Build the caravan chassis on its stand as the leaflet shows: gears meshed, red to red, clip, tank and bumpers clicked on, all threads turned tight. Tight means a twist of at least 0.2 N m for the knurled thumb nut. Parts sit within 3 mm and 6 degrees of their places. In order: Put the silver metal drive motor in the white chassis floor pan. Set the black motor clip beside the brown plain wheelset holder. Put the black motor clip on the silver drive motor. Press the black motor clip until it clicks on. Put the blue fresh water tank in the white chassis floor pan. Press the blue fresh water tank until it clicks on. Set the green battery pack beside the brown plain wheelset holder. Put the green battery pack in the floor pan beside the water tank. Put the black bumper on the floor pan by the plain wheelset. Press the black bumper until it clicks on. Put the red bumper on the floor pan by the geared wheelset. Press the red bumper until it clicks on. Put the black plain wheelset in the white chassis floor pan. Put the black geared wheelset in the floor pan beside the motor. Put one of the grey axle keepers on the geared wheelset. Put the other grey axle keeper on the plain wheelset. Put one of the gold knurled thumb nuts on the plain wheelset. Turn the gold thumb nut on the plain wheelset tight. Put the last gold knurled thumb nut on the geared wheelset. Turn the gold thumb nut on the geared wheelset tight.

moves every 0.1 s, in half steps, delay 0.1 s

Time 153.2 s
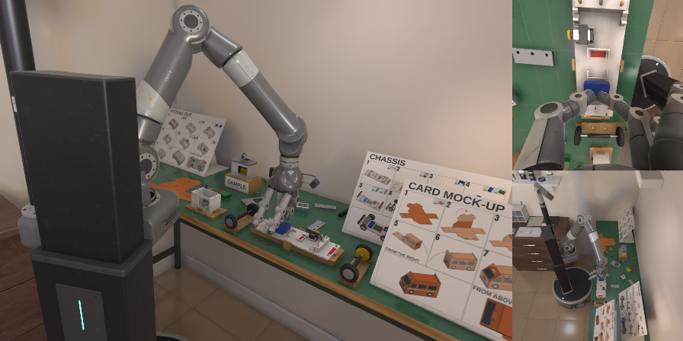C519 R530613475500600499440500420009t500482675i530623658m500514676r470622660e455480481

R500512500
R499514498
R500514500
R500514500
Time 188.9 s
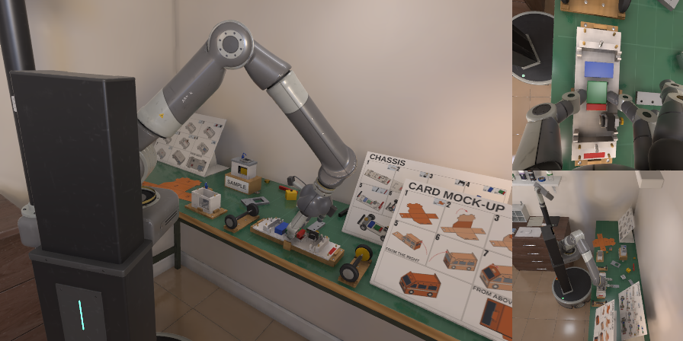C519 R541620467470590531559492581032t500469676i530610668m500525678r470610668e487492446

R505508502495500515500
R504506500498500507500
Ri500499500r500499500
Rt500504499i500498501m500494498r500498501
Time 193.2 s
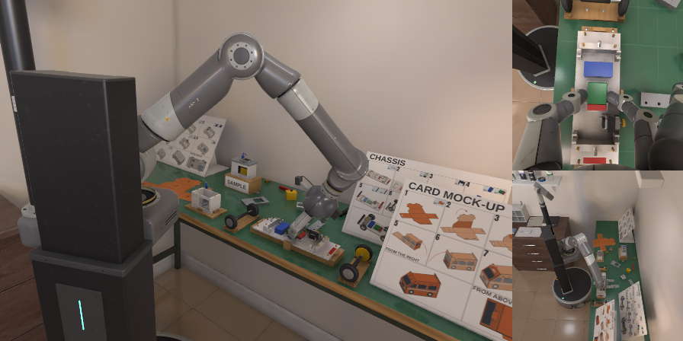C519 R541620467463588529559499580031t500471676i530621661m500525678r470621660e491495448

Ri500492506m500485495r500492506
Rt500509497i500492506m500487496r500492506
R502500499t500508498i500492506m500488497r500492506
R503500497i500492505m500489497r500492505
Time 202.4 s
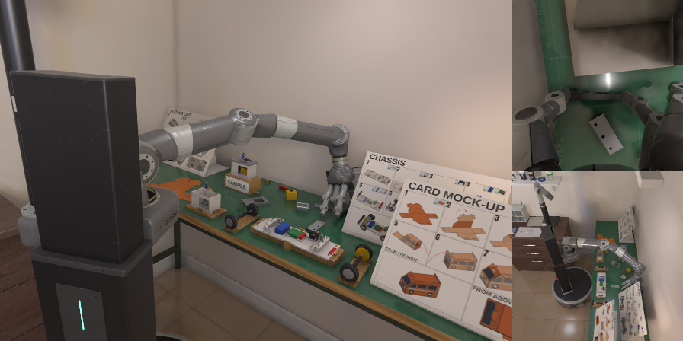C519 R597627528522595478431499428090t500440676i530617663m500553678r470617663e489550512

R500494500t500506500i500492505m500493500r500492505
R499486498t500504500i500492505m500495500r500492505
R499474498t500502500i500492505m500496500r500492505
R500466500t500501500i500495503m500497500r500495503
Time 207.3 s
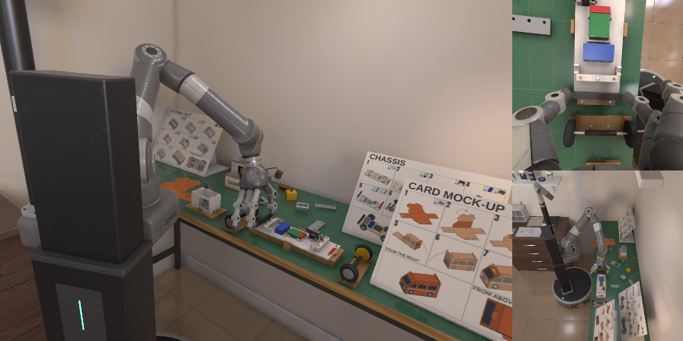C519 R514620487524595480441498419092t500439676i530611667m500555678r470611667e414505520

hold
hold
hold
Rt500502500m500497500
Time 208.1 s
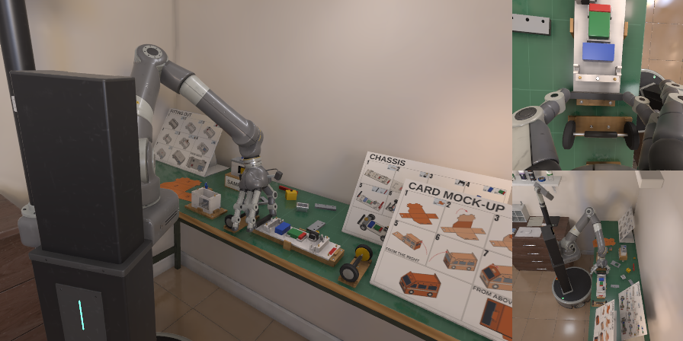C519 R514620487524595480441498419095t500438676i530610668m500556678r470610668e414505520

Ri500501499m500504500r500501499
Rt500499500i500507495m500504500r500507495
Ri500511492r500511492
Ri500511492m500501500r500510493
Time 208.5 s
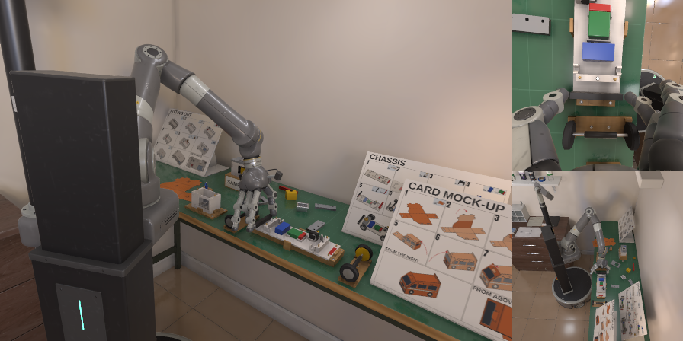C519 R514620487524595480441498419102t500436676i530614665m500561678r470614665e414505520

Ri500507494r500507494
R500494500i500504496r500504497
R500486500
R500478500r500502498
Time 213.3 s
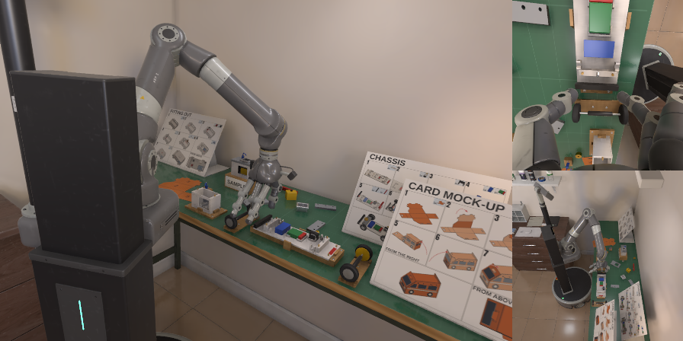C519 R514611487500600500441500419070t500452676i530623658m500546678r470625657e432490505

Ri500502498
hold
hold
R502478510503496497500t500491500m500508500
R507458523507488491500t500483500m500517500e472470466
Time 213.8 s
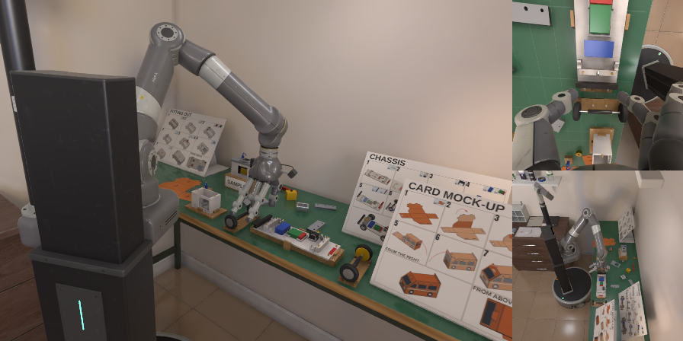C519 R514609487500600500441500419071t500452676i530623659m500546678r470625657e430488504

R514460552515472477500t500482500m500517500e462458446
R526472582522458463500
R530482600524452456500
R533486605519450456500
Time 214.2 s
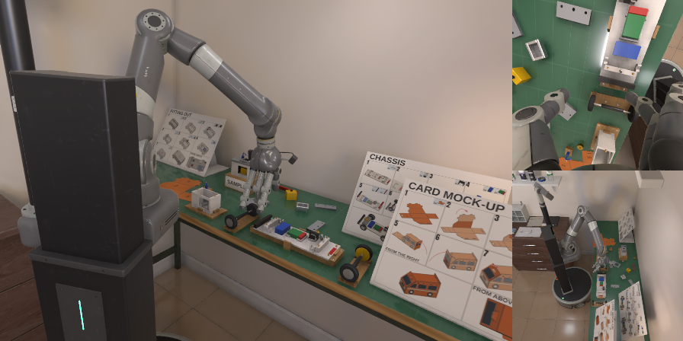C519 R519601501519597515465521409105t500435676i530623659m500563678r470625657e424479491

R536490608512450459500t500499500
R537492610503450464500
R538496614495450472500
R539500618488450479500
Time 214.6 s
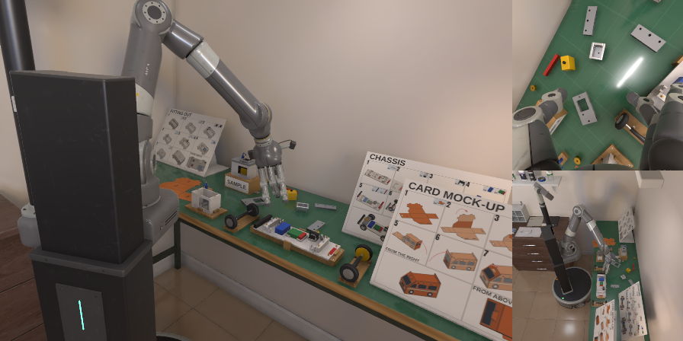C519 R528599526535588531510530405107t500434676i530623659m500564678r470625657e428478488

R539510618483450485500
R539516618481450490500
R541524615476450494500
R539534611473450498500
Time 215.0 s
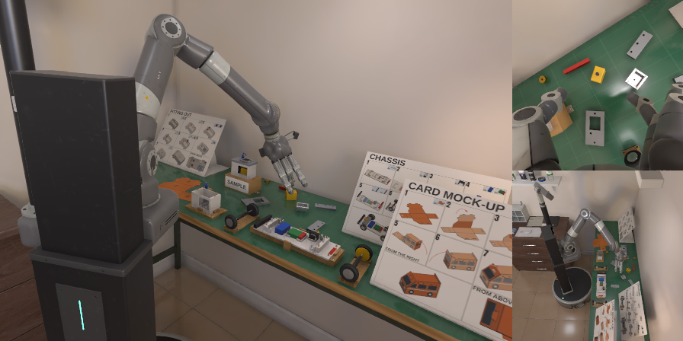C519 R537601551531590531548514413107t500434676i530623659m500564678r470625657e436491506

R538542608475452501500
R534546594479456502500
R523548560487472501500
R509544524496488501500
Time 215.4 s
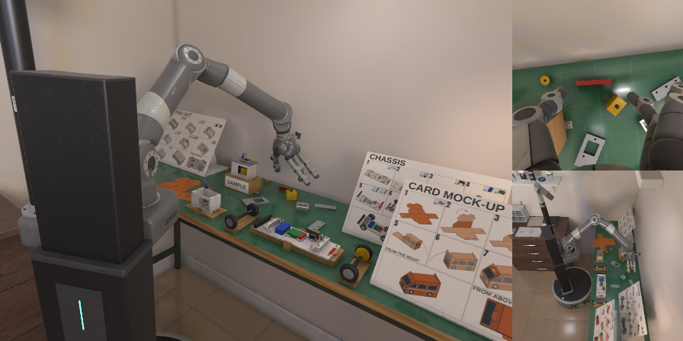C519 R544611573521595523574499433107t500434676i530623659m500564678r470625657e448508519

R500526506
hold
R500502500
hold
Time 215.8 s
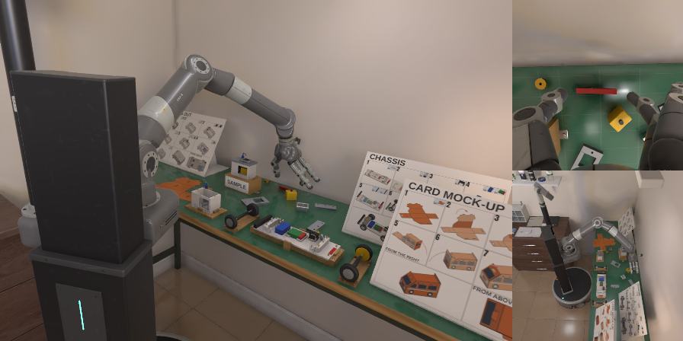C519 R545615575520595523576500435107t500434676i530623659m500564678r470625657e449510519

hold
R500522500
R499542503499498498500
R499546503
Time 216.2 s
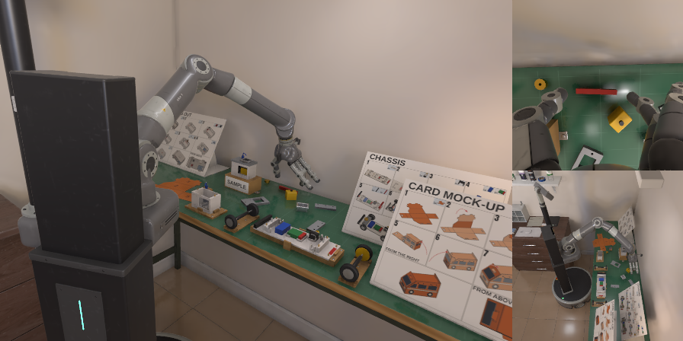C519 R545619575520595523576499436107t500434676i530623659m500564678r470625657e450512521

R500538500500500500500
R499528498
R502518499
R500508500
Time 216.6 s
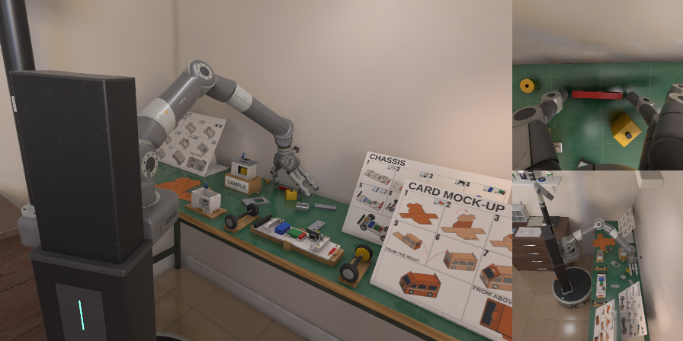C519 R545626575520595523577499436107t500434676i530623659m500564678r470625657e452515522

hold
hold
Rt500505500i500502498m500495500
hold
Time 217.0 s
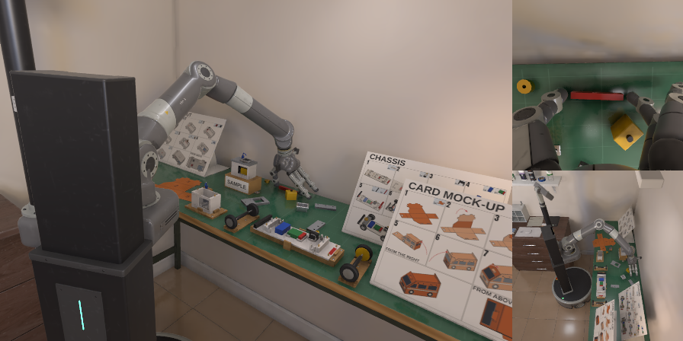C519 R545627575520595523577499436106t500434676i530623659m500563678r470625657e452515522

Rt500505500m500494500
Rm500495500
Rt500503500
Rt500503500
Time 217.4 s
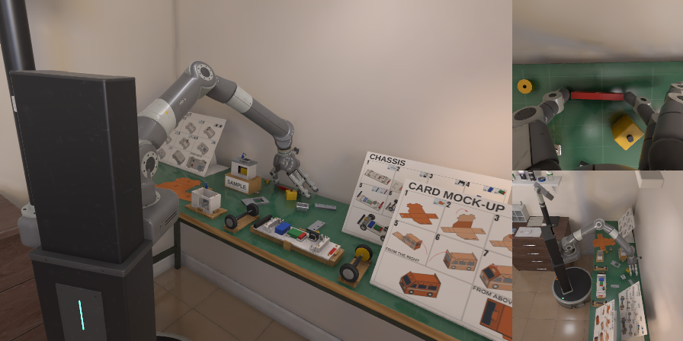C519 R545627575520595523577499436097t500437676i530622660m500557678r470625657e452515522

Rt500504500
Rt500500501m500498500
Rt500508501i500501499m500486500r500498502
Rt500516500i500497502m500474498r500494505
Rt500520499i500493505m500471497r500491508
Rt500515499i500492506m500479498r500492507
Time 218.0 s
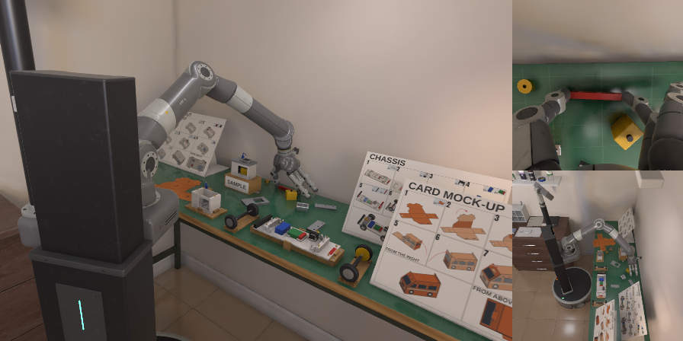C519 R545627575520595523577499436090t500439676i530618663m500553678r470621660e452515522

Rt500512500i500495504m500484499r500492506
R500494500t500509500i500498501m500488499r500492506
R500486500t500506500m500491500r500494504
R500476500t500505500i500502499m500493500r500499500
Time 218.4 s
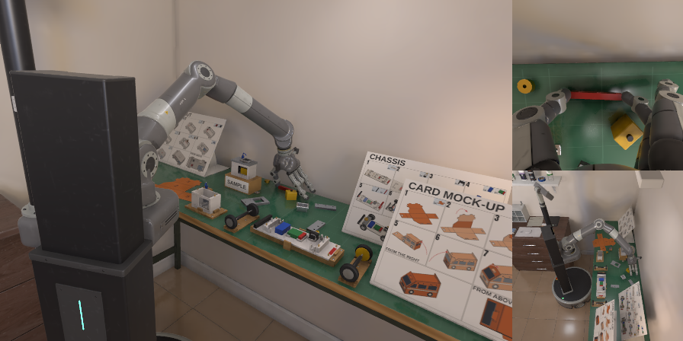C519 R545626575520595523577499436091t500440676i530607671m500554678r470609669e451514522

R500468500t500504500i500506496m500494500r500503498e490490497
R502462499t500503500i500509493m500495500r500508494e490488495
R500464500i500509493r500510493e493488494
R500476500t500503500i500509494m500495500r500509493
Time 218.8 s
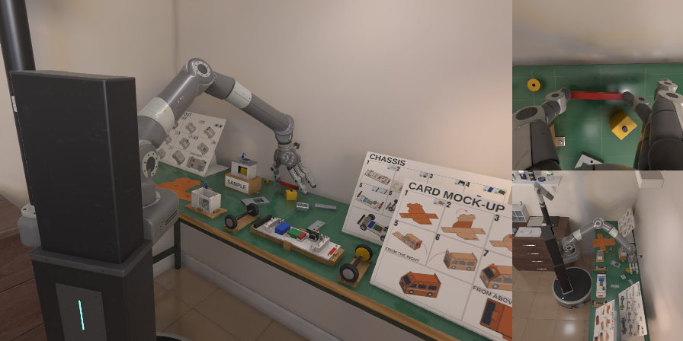C519 R545619575520595523577499436092t500439676i530609670m500555678r470609670e449512520

hold
Rt500504500m500494500
Ri500502499r500504497
R501496497i500498502
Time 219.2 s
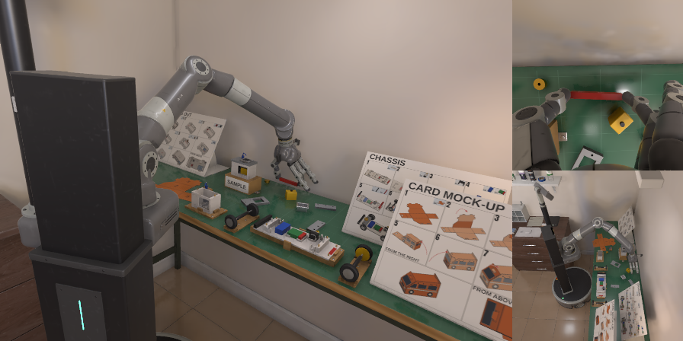C519 R545617575520595523577499436092t500439676i530616664m500555678r470613667e449511520

R502478489502504499500i500498501m500493500r500503498
R504460473504510499500t500505500i500499500
R509454436509520496500i500500499
R515460402515532494500i500496503
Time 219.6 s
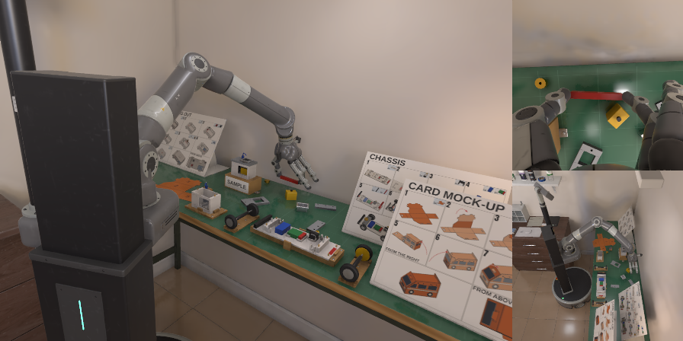C519 R545611571523594524573500432092t500439676i530614665m500555678r470615665e446504516

R516466382517538495500t500504500i500494504
R517472379518540497500
R519478379516540498500
R519480377514538499500e496458450
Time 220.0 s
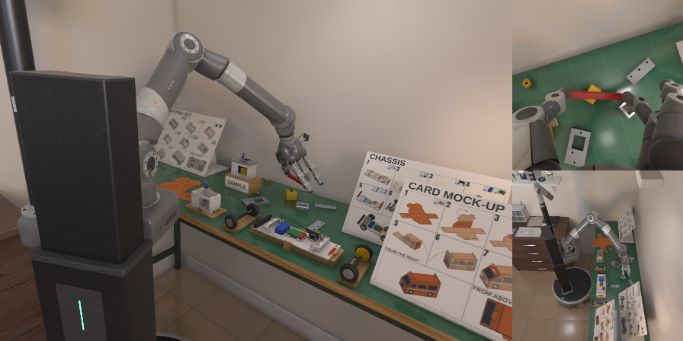C519 R549604545534590529550509414092t500439676i530609669m500555678r470616665e443490503

R517486378513538501500
R519490379512540504500
R521494378510540505500
R521498378507540506500
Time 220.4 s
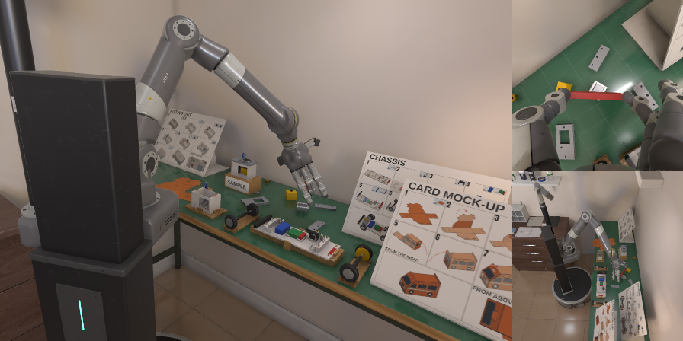C519 R554601517541587527522519404092t500439676i530608669m500555678r470616665e445483493

R519504379504540509500
R521506382500540511500
R522510380494542513500
R522512380491542516500
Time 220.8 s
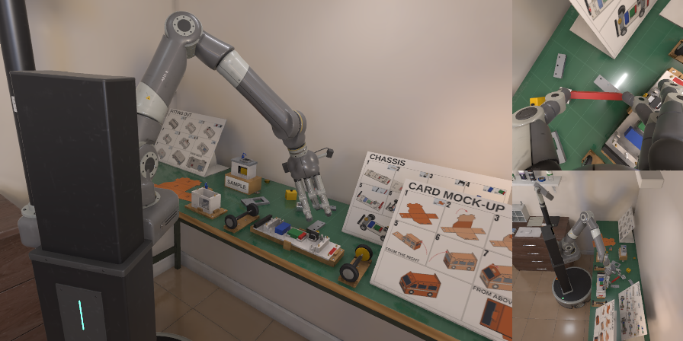C519 R558601490542589516490522403092t500439676i530608669m500555678r470616665e449485493

R523516382486544518500
R523520384481546518500
R522526391479544517500
R520530398480540514500
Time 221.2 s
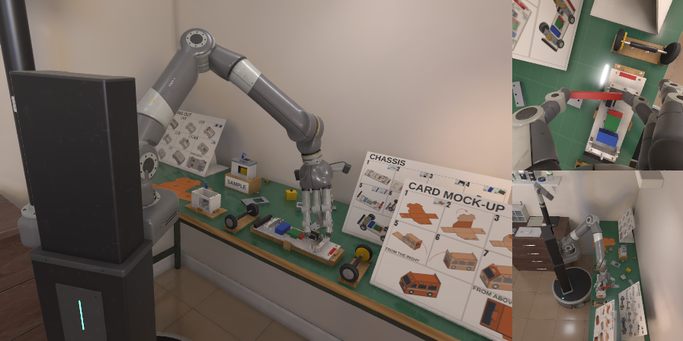C519 R562605463531595494455509411092t500439676i530608669m500555678r470616665e461499504

R514538430486526508500
R505540470493512503500
R501524491
Ri500501499m500494499
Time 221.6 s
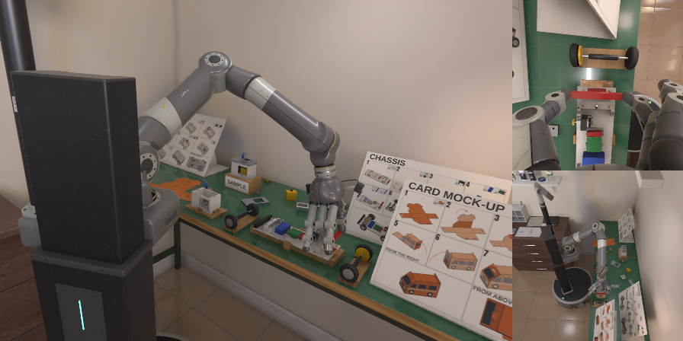C519 R564613450523595481440499420092t500439676i530608669m500555678r470616665e469508507

hold
hold
Ri500502499m500495500r500501499
Rt500503500i500503499m500496500
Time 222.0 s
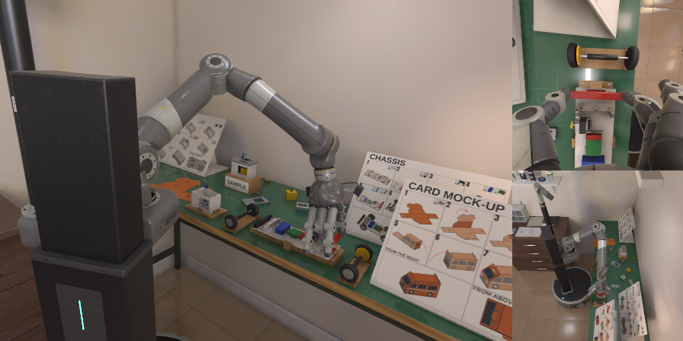C519 R564614450524595481441499419092t500439676i530609668m500555678r470616665e469509508

Rt500502500i500504497r500503498
Ri500504497m500497500r500502499
Ri500505496r500502498
Ri500505497r500502498
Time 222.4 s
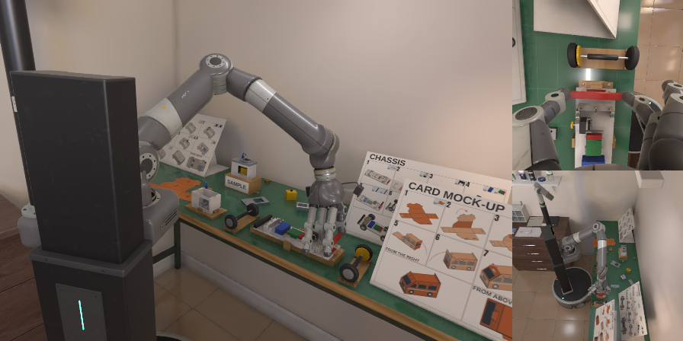C519 R564614450524595481441499419093t500439676i530614665m500555678r470617663e469508508

R500502500m500496500r500502498
R501510502499500498500t500503500i500499500m500495500r500498501
R501518502t500504500i500499500r500496503
R500520500i500499501r500496503
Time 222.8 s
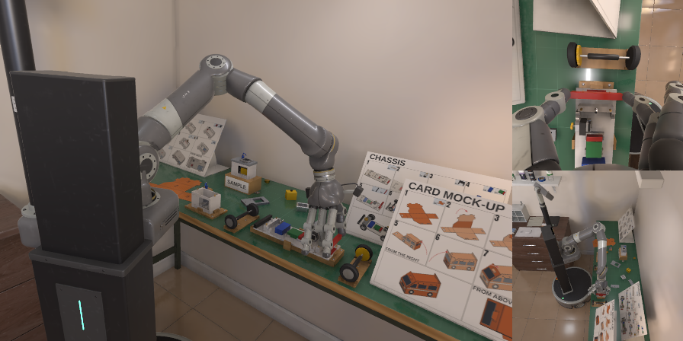C519 R565616450524595481441499419093t500439676i530616664m500555678r470617663e470510508

R500518500t500503500i500498502r500497502
R500514500r500498502
R500510500i500499500r500498501
R500510500
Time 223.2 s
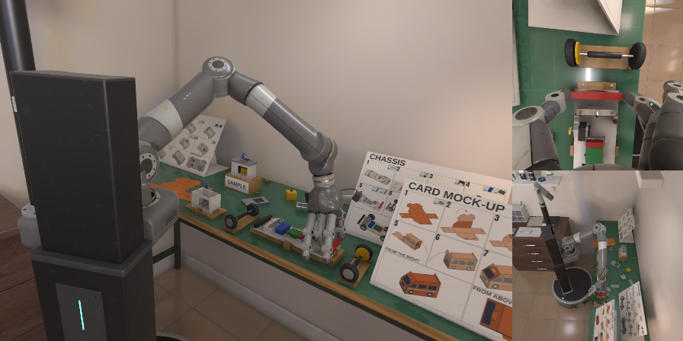C519 R565619450524595481441499419092t500439676i530614666m500555678r470614666e471511508

R500510500i500499500
hold
hold
hold
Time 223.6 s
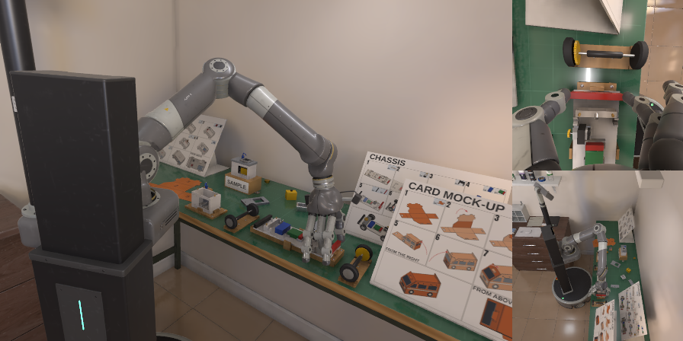C519 R565620450524595481441499419092t500439676i530613665m500555678r470613666e471511508

Rm500496500
Rt500501500m500499500
Rt500499500m500501500
Rt500498500m500502500
Rt500496500m500503500
Rt500496500m500504500
Rt500497500i500503498m500505500r500503498
Rt500499500i500507495m500503500r500507495
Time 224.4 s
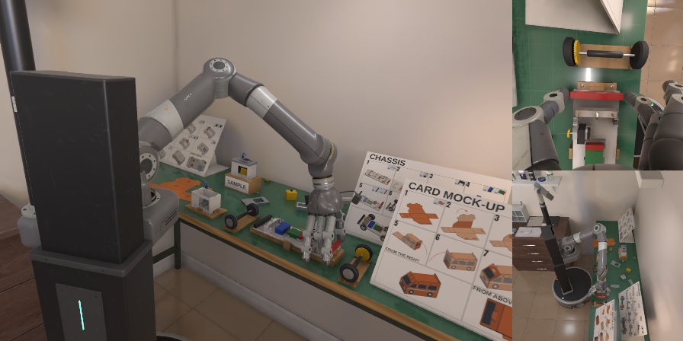C519 R565620450524595481441499419101t500435676i530614665m500560678r470613665e471511508

Rt500501500i500509494r500509494
Ri500507494r500508494
Ri500504496
R500490500i500503498r500502498
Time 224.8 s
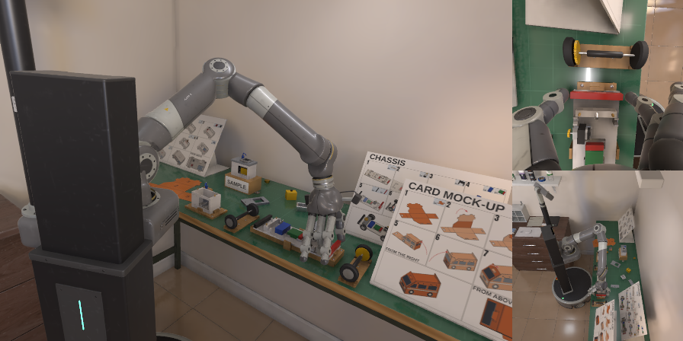C519 R565620450524595481441499419101t500436676i530622659m500561678r470622659e471511508

R500480500r500503497
R500474500
R500472500r500504496
R500482500
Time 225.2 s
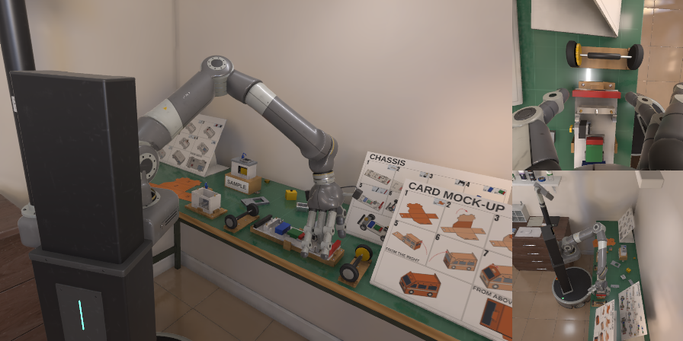C519 R565615450525595481441499419102t500436676i530625657m500561678r470622660e469509508

Rr500504496
hold
hold
R499500498501500502500t500504500m500495500r500503497
Rt500512500m500487500
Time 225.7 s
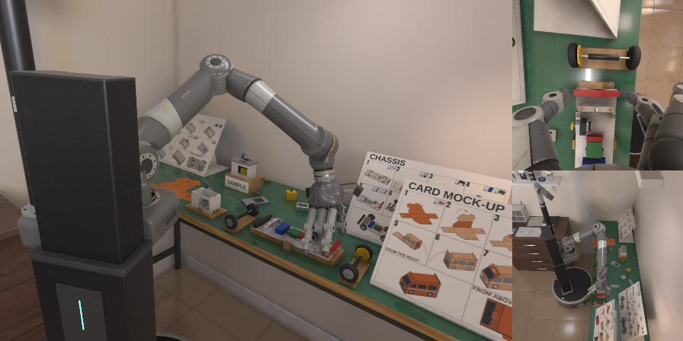C519 R565614450524595481441499419100t500437676i530625657m500560678r470622660e469509508

R500498500504500505500
R500498500505500507500t500509500m500488500
R501498497507500508500t500505500m500488500
R502500499508500510500t500504500m500490500
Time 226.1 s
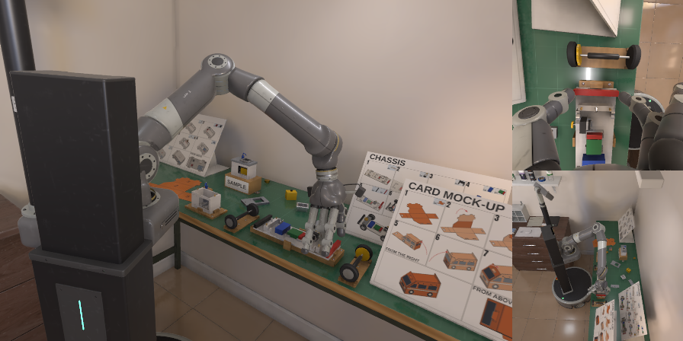C519 R565614450520597485441499419074t500448676i530624657m500545678r470621660e472508505

R501500497509500512500t500511500m500495500
R501500497510500513500t500503500m500497500
R502498499510500513500t500511499i500496503m500484497r500501499
R502498499509500512500t500505500i500500499m500499500r500504497
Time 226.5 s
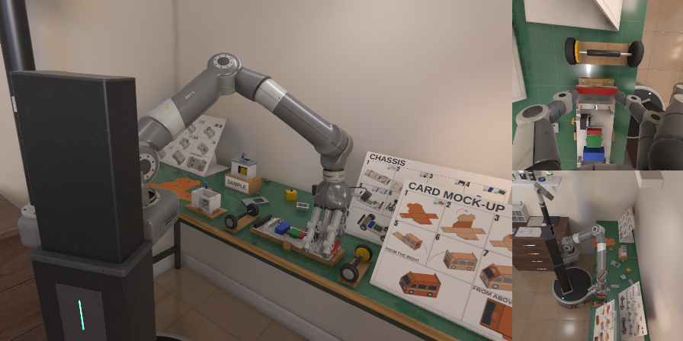C519 R565614450510599491441499419059t500454676i530623658m500536677r470621661e478508500

R501498497509500512500t500505500i500501499
R501498497508500510500
R501498497507500508500
R502498499507500508500
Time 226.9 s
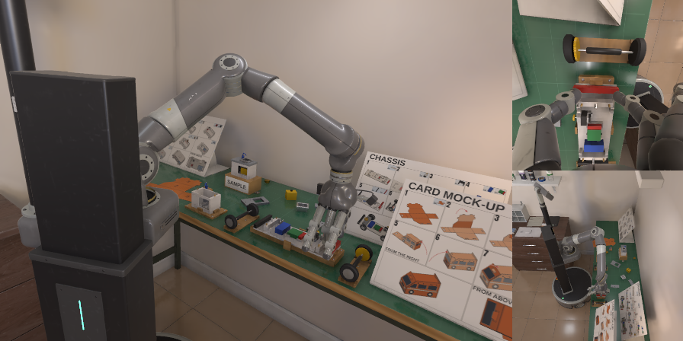C519 R565614450503600497441499419056t500459676i530625657m500538678r470624657e482508495

R502500499505500507500
R499502498503500503500
R499506498
R500512500
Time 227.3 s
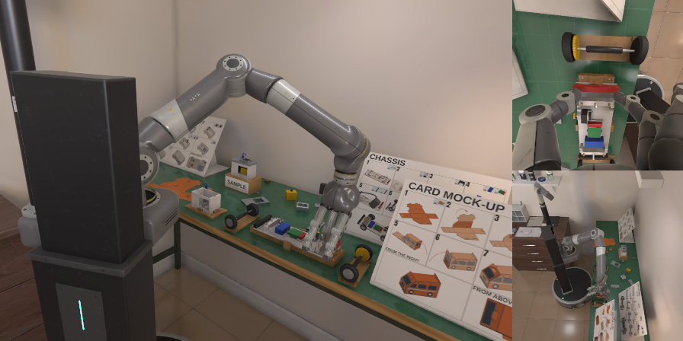C519 R565614449500600500441500419056t500459676i530625657m500538678r470625657e484508493

R501516502
R500514500
R500512500
R500514500
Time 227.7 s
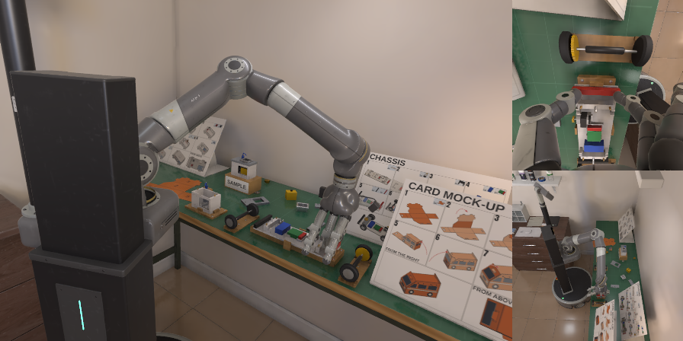C519 R565617449500600500441500419056t500459676i530625657m500539678r470625657e485510493

R500518500
R498520501m500500501
R498520501
hold
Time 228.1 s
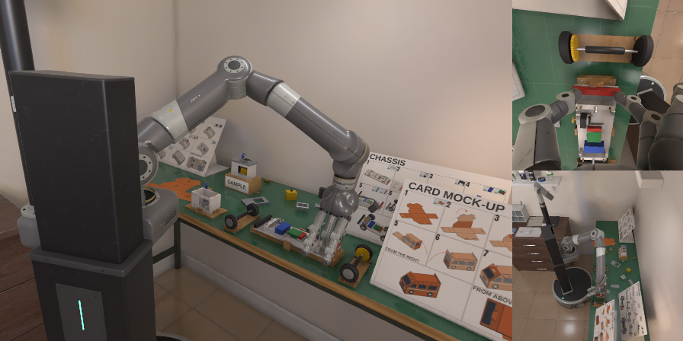C519 R565617449501600500441500419056t500459675i530625657m500539677r470625657e485510493

Rt500504500i500498502m500495500r500498502
Rt500507499i500493506m500490499r500493506
Rt500509499i500493506m500488499
Ri500492506r500492506
R500518500t500508499i500494505m500490499r500494505
R497510497499500503500t500503500i500499501m500498500r500499501
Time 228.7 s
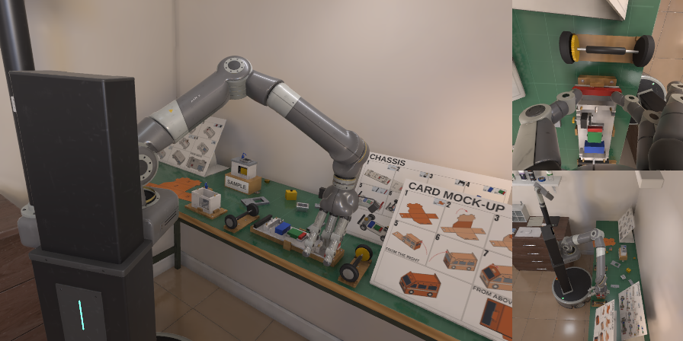C519 R565617450501600500441501419048t500461675i530616664m500532676r470616664e485510493

R497502497t500496501i500505496m500508502r500505496
R497488497t500491501i500509492m500515502r500506495
R497476499t500490501i500508493m500515502r500509492
R500470500t500493500r500508493
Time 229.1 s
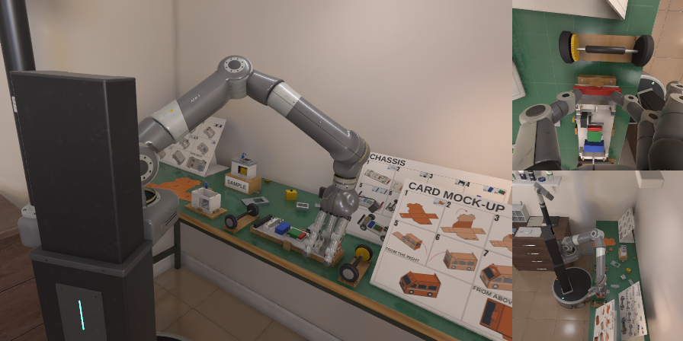C519 R565616449500600500441500419060t500457676i530621660m500540678r470618663e484508493

R501470502t500497500r500505496
R500478500m500501500r500504496
R500488500r500502498
Rr500501499
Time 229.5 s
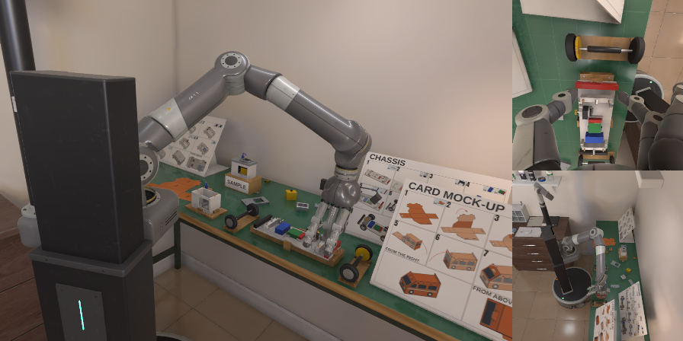C519 R565610449500600500441500419070t500452676i530624657m500546678r470624657e483506492

hold
R499500498
hold
R498496501t500496500m500504500
R490478506500500496500t500487500m500512500
R479462512504500488500t500479500m500520500
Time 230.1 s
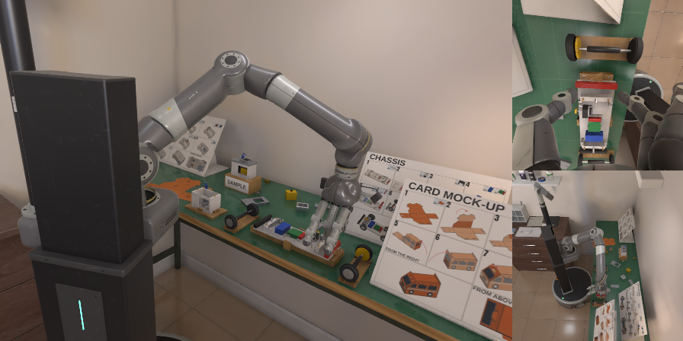C519 R565609450500600500441500419074t500451676i530624657m500548678r470625657e481504492

R457466527508498476500t500477500m500525500
R440482538510500466500t500473499m500527499e390428511
R429490545511500461500t500480500m500521499e379424498
R429492543510500466500t500487500e385430480
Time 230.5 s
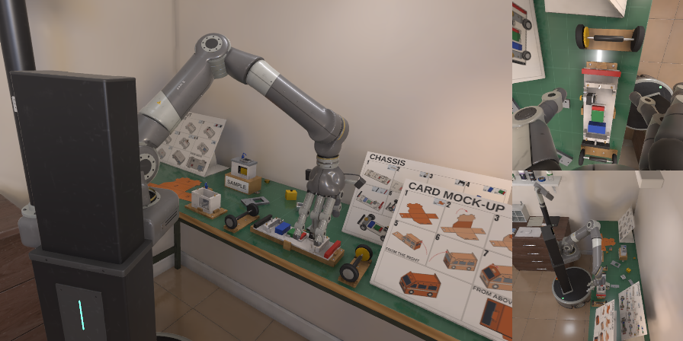C519 R555603457521598506443518420131t500424676i530624657m500578679r470625657e459489493

R428496541510500475500t500492500
R429498545507500480500t500494499
R430498547505500492500e418452444
R428500547503500503500t500499499e433458434
